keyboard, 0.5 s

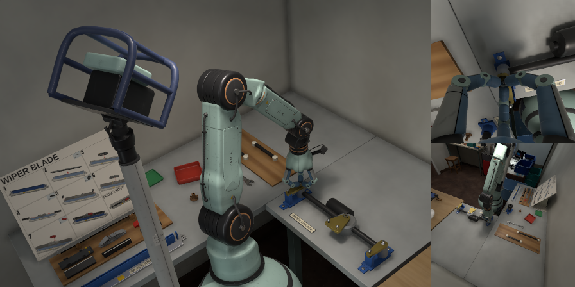R 134 1171 1302, 0 100 1, -18 1 -98, 9, tips 0 -13 133, 12 5 133, -9 7 133. Base. Camera 1227, -8 59 80, 99 13 0

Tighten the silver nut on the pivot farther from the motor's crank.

> z12 thumb 0 -15 5 index 19 8 9 middle -16 12 8
